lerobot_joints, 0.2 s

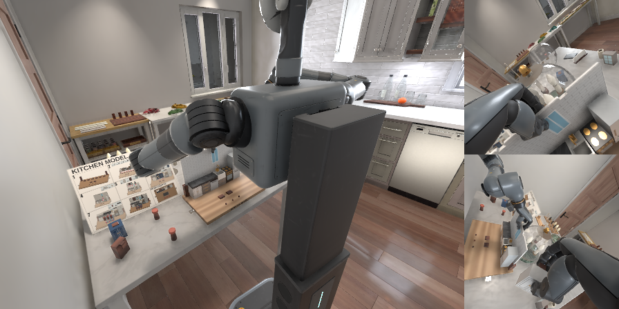R joints 28 87 -14 121 107 -66 -18, 509 -250 1245, 1 0 -100, 53 85 0, 27, tips 17 23 123, 26 70 125, 6 63 123, -14 43 56. L joints 45 42 -65 121 18 -91 85, 527 40 1086, 5 0 -100, -99 -10 -5, 0, tips 16 -38 123, 24 -55 125, 6 -54 124, -13 -40 59. Torso joints 830. Base. Camera -347 388 1524, 79 -42 -45, -49 -87 -5
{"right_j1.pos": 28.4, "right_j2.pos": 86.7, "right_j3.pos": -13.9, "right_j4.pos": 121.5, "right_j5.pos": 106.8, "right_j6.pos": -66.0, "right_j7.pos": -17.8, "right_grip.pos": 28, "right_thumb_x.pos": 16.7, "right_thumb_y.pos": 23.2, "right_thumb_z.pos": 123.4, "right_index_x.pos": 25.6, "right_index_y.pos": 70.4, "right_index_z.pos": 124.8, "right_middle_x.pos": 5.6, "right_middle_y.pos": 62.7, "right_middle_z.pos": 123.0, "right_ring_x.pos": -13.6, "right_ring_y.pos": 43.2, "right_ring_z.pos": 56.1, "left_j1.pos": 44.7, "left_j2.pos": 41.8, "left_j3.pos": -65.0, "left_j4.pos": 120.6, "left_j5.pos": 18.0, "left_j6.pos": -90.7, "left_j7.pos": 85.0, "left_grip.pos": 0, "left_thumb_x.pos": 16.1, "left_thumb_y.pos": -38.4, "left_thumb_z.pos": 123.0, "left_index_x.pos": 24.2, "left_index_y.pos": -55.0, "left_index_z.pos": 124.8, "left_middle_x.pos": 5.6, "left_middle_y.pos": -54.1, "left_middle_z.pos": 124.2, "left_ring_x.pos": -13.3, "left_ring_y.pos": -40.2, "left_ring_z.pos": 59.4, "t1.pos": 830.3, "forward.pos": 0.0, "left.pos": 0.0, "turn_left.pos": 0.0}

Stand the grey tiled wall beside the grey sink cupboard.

{"right_j1.pos": 28.5, "right_j2.pos": 86.6, "right_j3.pos": -14.0, "right_j4.pos": 121.4, "right_j5.pos": 106.7, "right_j6.pos": -66.1, "right_j7.pos": -17.9, "right_grip.pos": 13, "right_thumb_x.pos": 19.3, "right_thumb_y.pos": 40.1, "right_thumb_z.pos": 119.4, "right_index_x.pos": 24.7, "right_index_y.pos": 55.6, "right_index_z.pos": 120.8, "right_middle_x.pos": 5.6, "right_middle_y.pos": 59.1, "right_middle_z.pos": 121.5, "right_ring_x.pos": -13.4, "right_ring_y.pos": 43.3, "right_ring_z.pos": 56.1, "left_j1.pos": 44.4, "left_j2.pos": 41.7, "left_j3.pos": -65.3, "left_j4.pos": 120.1, "left_j5.pos": 17.7, "left_j6.pos": -90.2, "left_j7.pos": 85.0, "left_grip.pos": 0, "left_thumb_x.pos": 21.4, "left_thumb_y.pos": -70.4, "left_thumb_z.pos": 106.4, "left_index_x.pos": 22.2, "left_index_y.pos": -36.9, "left_index_z.pos": 116.7, "left_middle_x.pos": 5.6, "left_middle_y.pos": -39.0, "left_middle_z.pos": 116.1, "left_ring_x.pos": -13.2, "left_ring_y.pos": -41.2, "left_ring_z.pos": 57.2, "t1.pos": 830.3, "forward.pos": 0.0, "left.pos": 0.0, "turn_left.pos": 0.0}
